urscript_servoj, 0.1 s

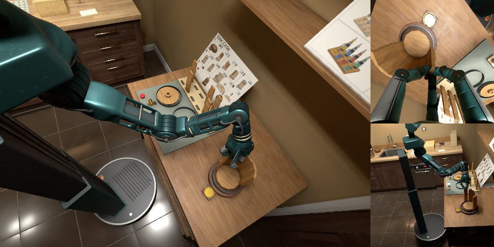R joints 47 45 83 -31 -100 -140, 407 -426 232, 0 1 -100, 17 98 1, 4, tips 0 -15 153, 7 4 150, -7 4 149. Torso joints 811. Base. Camera 34 -405 925, 43 26 -86, 68 -72 12
servoj([0.8145, 0.7871, 1.4484, -0.5425, -1.7513, -2.4441])
rq_move(248)
set_thumb([0.000, -0.015, 0.153])
set_index([0.007, 0.004, 0.150])
set_middle([-0.007, 0.004, 0.149])
set_torso([0.811])
set_base([0.000, 0.000, 0.0000])

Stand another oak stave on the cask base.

servoj([0.8095, 0.8135, 1.3884, -0.5302, -1.7473, -2.4150])
rq_move(244)
set_thumb([0.000, 0.017, 0.130])
set_index([-0.003, -0.016, 0.138])
set_middle([-0.001, -0.014, 0.141])
